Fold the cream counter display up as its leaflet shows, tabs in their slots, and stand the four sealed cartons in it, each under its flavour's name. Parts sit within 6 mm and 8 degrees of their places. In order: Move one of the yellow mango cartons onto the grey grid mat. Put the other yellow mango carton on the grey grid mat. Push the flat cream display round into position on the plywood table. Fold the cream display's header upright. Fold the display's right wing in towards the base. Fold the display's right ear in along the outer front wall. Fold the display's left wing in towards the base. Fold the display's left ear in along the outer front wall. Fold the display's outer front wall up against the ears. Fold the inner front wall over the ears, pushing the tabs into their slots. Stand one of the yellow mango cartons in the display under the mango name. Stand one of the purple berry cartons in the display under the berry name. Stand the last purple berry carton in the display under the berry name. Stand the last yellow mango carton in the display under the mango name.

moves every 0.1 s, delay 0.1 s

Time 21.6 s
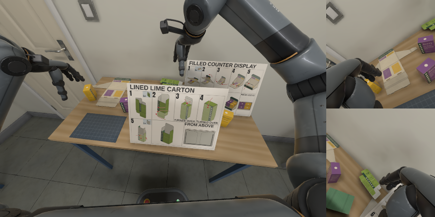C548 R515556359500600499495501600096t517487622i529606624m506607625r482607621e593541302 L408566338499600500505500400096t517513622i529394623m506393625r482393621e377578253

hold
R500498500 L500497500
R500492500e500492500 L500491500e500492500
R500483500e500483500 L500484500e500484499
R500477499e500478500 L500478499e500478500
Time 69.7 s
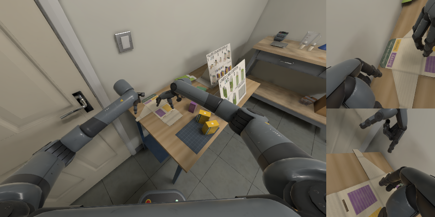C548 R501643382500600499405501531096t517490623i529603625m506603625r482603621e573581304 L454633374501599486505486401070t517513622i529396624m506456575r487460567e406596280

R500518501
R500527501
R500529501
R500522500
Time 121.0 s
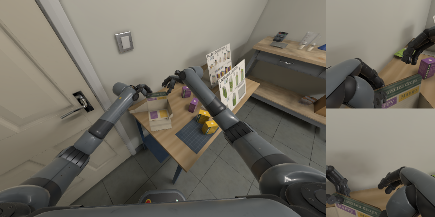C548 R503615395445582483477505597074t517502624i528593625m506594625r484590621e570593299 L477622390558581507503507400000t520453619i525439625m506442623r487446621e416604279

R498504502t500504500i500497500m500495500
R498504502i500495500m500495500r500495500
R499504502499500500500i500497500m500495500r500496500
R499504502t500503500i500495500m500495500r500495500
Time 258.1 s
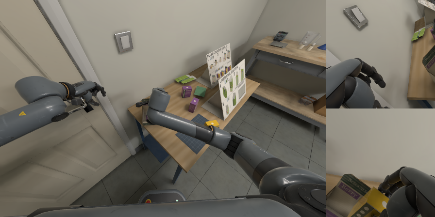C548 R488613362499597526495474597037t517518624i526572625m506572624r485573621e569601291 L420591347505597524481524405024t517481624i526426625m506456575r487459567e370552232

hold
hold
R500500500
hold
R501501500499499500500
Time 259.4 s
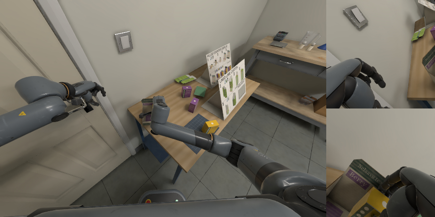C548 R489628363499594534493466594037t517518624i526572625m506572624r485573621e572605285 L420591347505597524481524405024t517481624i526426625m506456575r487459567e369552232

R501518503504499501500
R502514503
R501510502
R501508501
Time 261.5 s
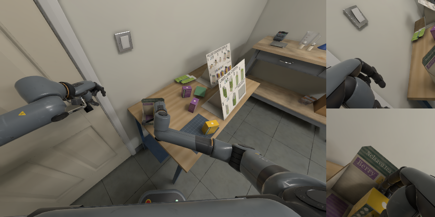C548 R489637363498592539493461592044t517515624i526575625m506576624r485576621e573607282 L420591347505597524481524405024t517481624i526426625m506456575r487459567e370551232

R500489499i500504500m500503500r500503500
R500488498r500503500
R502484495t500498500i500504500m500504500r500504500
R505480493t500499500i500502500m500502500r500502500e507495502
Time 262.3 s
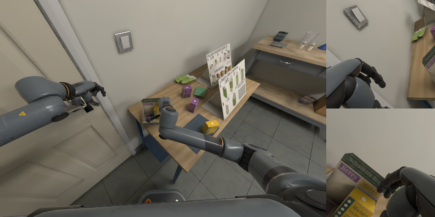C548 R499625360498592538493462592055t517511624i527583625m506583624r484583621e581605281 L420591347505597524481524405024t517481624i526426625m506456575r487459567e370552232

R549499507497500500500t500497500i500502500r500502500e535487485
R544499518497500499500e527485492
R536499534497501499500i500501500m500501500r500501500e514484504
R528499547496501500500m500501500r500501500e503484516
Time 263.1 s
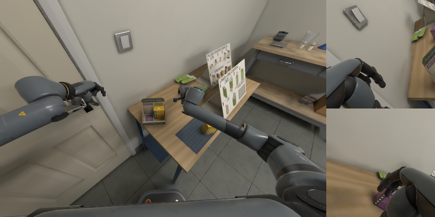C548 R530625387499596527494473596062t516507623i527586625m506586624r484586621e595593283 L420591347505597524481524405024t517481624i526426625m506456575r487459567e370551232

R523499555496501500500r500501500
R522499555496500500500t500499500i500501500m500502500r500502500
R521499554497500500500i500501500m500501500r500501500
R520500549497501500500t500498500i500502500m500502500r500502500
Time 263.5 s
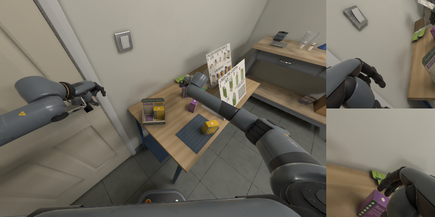C548 R540625410499598521494479598064t516507623i527587625m506587624r484588621e587585295 L420591347505597524481524405024t517481624i526426625m506456575r487459567e369552232

R515500537t500498500i500502500
R508500523500500500500t500498500i500502500m500502500r500502500
R504500510t500498500
R501500503i500501500
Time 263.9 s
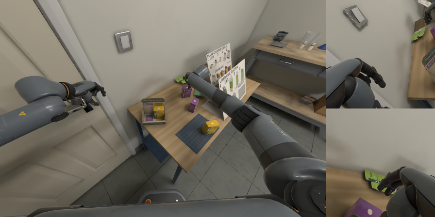C548 R545625424498598518495481598067t516505623i527589625m506589624r484589621e574578305 L420591347505597524481524405024t517481624i526426625m506456575r487459567e370551232

hold
hold
hold
R499505500500499500500t501500500
R499510501500497500500t501502500i500498500m500498500r500498500
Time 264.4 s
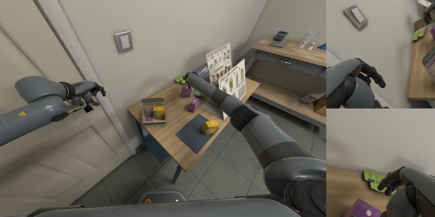C548 R546625425499598519495481598069t516504623i527589625m506590624r484590621e573578305 L420591347505597524481524405024t517481624i526426625m506456575r487459567e369551232

R499517503500494500500t501505500i500497500m500499500
R499521504500492500500t500503500m500498500
R499519503500494500500t500503500r500497500
R499515502t500506500i500496500m500497500r500495500
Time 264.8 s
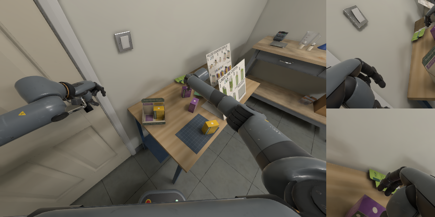C548 R545632426497598519487481597064t517507623i527587625m506588624r484588621e570578306 L420591347505597524481524405024t517481624i526426625m506456575r487459567e369551232

R500512500t500503500m500495500
R500510499t500503500i500498500m500499500r500495500
R501508500t500507500i500496500m500498500r500495500
R500505500t500504500i500495500m500496500
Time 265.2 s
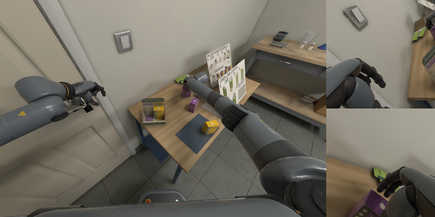C548 R545638426497598519485481597056t517511623i527584625m506585624r484583621e566579307 L420591347505597524481524405024t517481624i526426625m506456575r487459567e370551232

R500502500t500504500i500495500m500495500r500495500
Rt500503500i500495500m500495500r500495500
R500500500i500495500m500495500r500495500
Rt500503500i500495500m500495500r500495500
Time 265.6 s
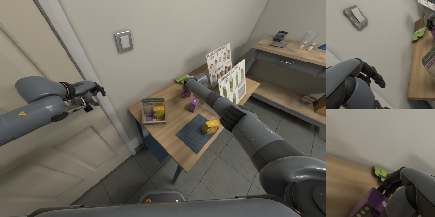C548 R545639426497598519485481597046t517516623i526578625m506580624r485577621e565579307 L420591347505597524481524405024t517481624i526426625m506456575r487459567e370551232

Rt499503500i500495500m500495500r500499500
Rt499499500i500495500m500495500
Ri500501500m500495500
Rt500499500m500498500
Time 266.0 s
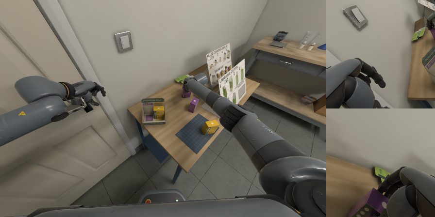C548 R545639426497598519485481597040t517517624i526574625m506574624r485575621e564579307 L420591347505597524481524405024t517481624i526426625m506456575r487459567e370551232

Rt501507500i500498500m500501500r500499500
Rt501513498i499493499m500500499r500498499
Rt501515498i499491499m500497499
R501500500m500496499r500498499
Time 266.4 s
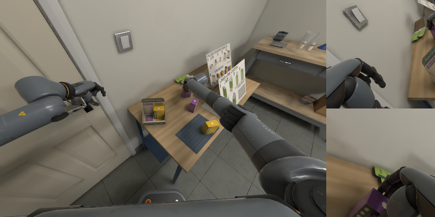C548 R545639426497598519485481597039t517518624i526574625m506574625r485574621e564579307 L420591347505597524481524405024t517481624i526426625m506456575r487459567e369551232

R501500500i499491498m500495499r500498500
hold
hold
R501497500t501514498
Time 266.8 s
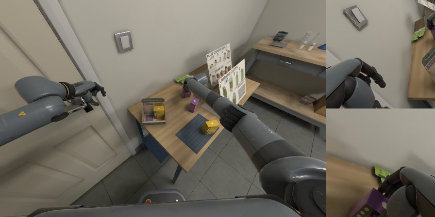C548 R545639426497598519485481597037t517519624i526573625m506573624r485574621e564579307 L420591347505597524481524405024t517481624i526426625m506456575r487459567e370551232

R500492499
R497483495
R493473490e528498493
R487463479
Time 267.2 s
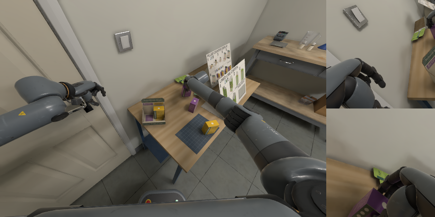C548 R544634425497598519485481597037t517518624i526572624m506573624r485574621e568579306 L420591347505597524481524405024t517481624i526426625m506456575r487459567e370551232

R481458469501500500500
R477456463501501500500
R476457463
R476458463500501500500
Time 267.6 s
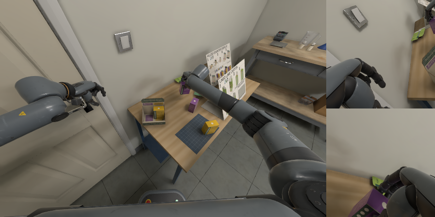C548 R536617412497598520486480597037t517518624i526572624m506573624r485574621e583580300 L420591347505597524480524405024t517481624i526426625m506456575r487459567e369552232

R476459464500501500500e515493494
R476458463500501501500e512490497
R476457463
R474458462500501500500
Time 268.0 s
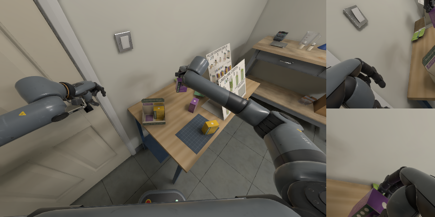C548 R526599396497598522488478597037t517518624i526572624m506573624r485574621e591578297 L420591347505597524480524405024t517481624i526426625m506456575r487459567e369552232

R471461460
R466472460500501500500
R461483461500501500500
R457495464500501500500
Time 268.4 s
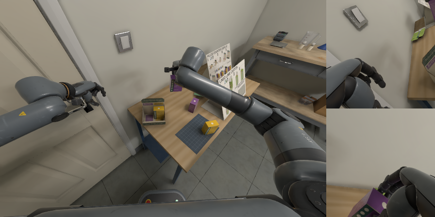C548 R513585379497597523490477597037t517518624i526572624m506573624r485574621e590575298 L420591347505597524480524405024t517481624i526426625m506456575r487459567e369552232

R455505467501501500500e476505511
R456518475501502500500e474508510
R457529483e471511508
R456538489
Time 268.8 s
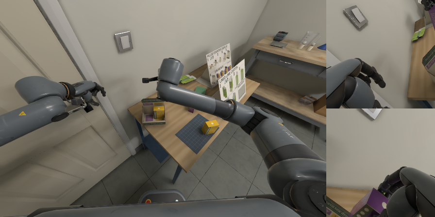C548 R495589366498597524493476597037t517518624i526572624m506573624r485574621e581578303 L420591347505597524481524405024t517481624i526426625m506456575r487459567e370551232

R456544492500500500500
R459544493501501500500
R464539493
R475527495
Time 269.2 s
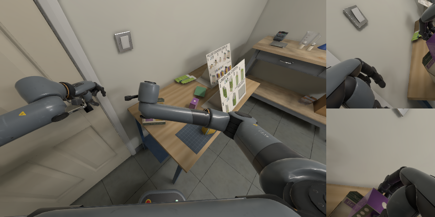C548 R476607363499597525494475597037t517518624i526572624m506573624r485574621e567585304 L420591347505597524481524405024t517481624i526426625m506456575r487459567e370551232

R485515497e489503500
R494507498e495499501
R499502500
hold
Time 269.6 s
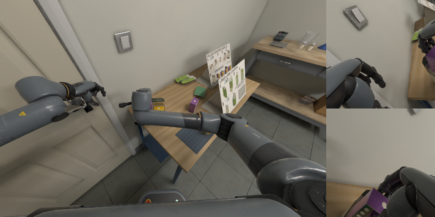C548 R470614362499597525494475597037t517518624i526572624m506573624r485574621e560587304 L420591347505597524480524405024t517481624i526426625m506456575r487459567e370552232

hold
R500499499
hold
R500499499
R500498498499500499500
R500500497498500498500
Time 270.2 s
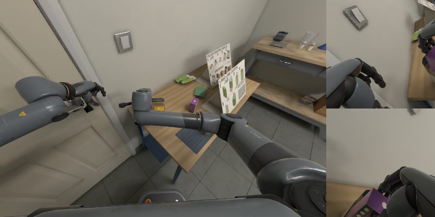C548 R470613361498597525494475597037t517518624i526572624m506573624r485574621e560587303 L420591347505597524481524405024t517481624i526426625m506456575r487459567e369552232

R500504497498500499500
R500508498
R500510499
R501508500
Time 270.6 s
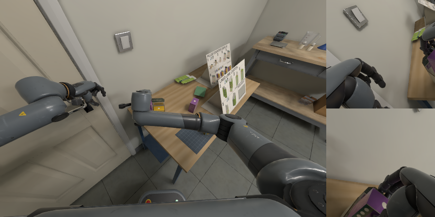C548 R470616360500597523493477597037t517518624i526572624m506573624r485574621e560588303 L420591347505597524481524405024t517481624i526426625m506456575r487459567e370552232

R502505500
R503502500
R503501500
R503502500
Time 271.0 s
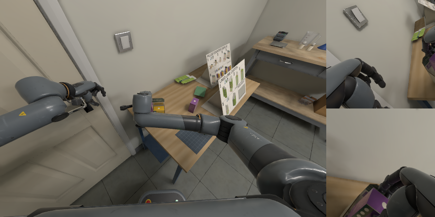C548 R471618360500597523493477597037t517518624i526572624m506573624r485574621e561589303 L420591347505597524481524405024t517481624i526426625m506456575r487459567e370552232

R503506500
R502513500503500500500
R501520501506500500500
R500523502508500500500
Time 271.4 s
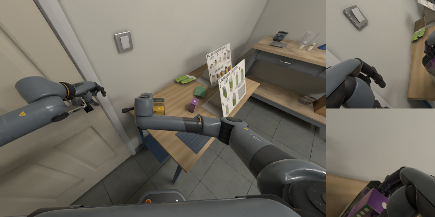C548 R472622361500597526493474596037t517518624i526572624m506573624r485574621e562590301 L420591347505597524481524405024t517481624i526426625m506456575r487459567e370552232

R499524503509500500500e501506496
R499523503507500500500
R499520504504500501500
R498516503502500501500
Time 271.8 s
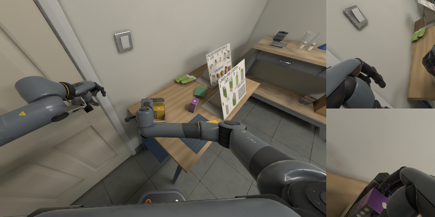C548 R472632362500593536493464593037t517518624i526572624m506573624r485574621e562593299 L420591347505597524481524405024t517481624i526426625m506456575r487459567e370552232

R499512501
R499508500
R500505501
R500503501t500514497i500493499m500497500
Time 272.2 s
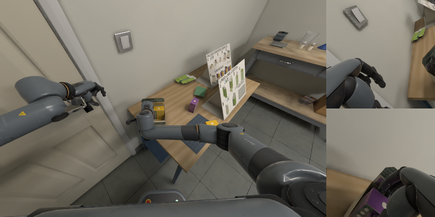C548 R471637363499593537493463593037t517518624i526572624m506573624r485574621e561595298 L420591347505597524481524405024t517481624i526426625m506456575r487459567e370552232

hold
hold
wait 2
R500499500
hold
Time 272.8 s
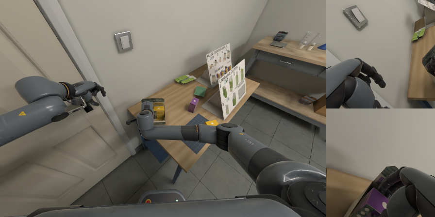C548 R471638363499593537493463593037t516519623i526573625m506573625r485574621e561595298 L420591347505597524481524405024t517481624i526426625m506456575r487459567e370552232

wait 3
R500500499t501507499i500496499m500498499r500499500
R500500498t501500500i500499500m500499500r500499500
R500500497t500499500i500501500m500501500r500501500
R500500497t500499500i500502500m500502500r500502500
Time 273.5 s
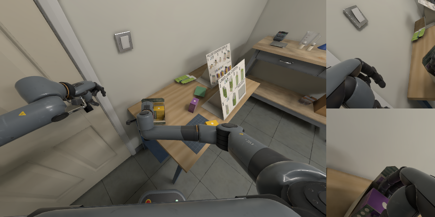C548 R471637363499593537493463593039t516518624i526573625m506573625r485574621e561595298 L420591347505597524481524405024t517481624i526426625m506456575r487459567e370552232

R500499498i500501500
R500498499t500499500i500501500m500502500r500502500
R500495499t500497500i500503500m500504500r500503500
R500492499r500503500
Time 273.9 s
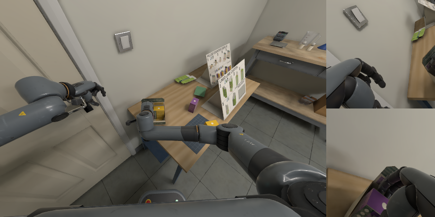C548 R471637362499593537493463593042t516516624i526575625m506575625r485576621e561595298 L420591347505597524481524405024t517481624i526426625m506456575r487459567e370552232

R501489499t500497500i500504500m500504500r500503500
R501487498t500499500m500502500e502494504
R500484496t500497500i500504500m500503500r500504500
R500481493
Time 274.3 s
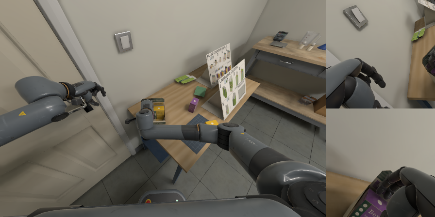C548 R471633362499593537493463593049t516513624i526579625m506580625r485579621e562594299 L420591347505597524480524405024t517481624i526426625m506456575r487459567e370552232

R500482493i500503500m500503500r500503500
R500487495i500502500
R500493497m500501500
R500497499
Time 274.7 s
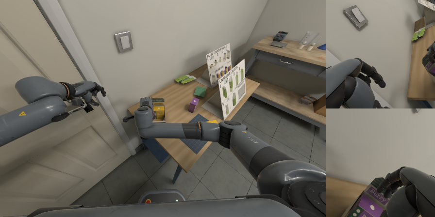C548 R471626359499593537493463593055t516511624i527582625m506583625r484583621e562593299 L420591347505597524481524405024t517481624i526426625m506456575r487459567e370552232

hold
hold
hold
R501496500e501494501 L500496500e500493501
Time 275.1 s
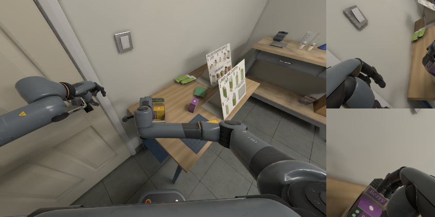C548 R471625359499593537493463593055t516511624i527583625m506583625r484583621e562593300 L420591347505597524481524405024t517481624i526426625m506456575r487459567e370552232

R501488500e501487501 L500488500e500486501
R500481500e500481501 L500481499e500481500
R500475499e500478501 L501475499e500478500
R500474499e500478501 L501474499e500477501
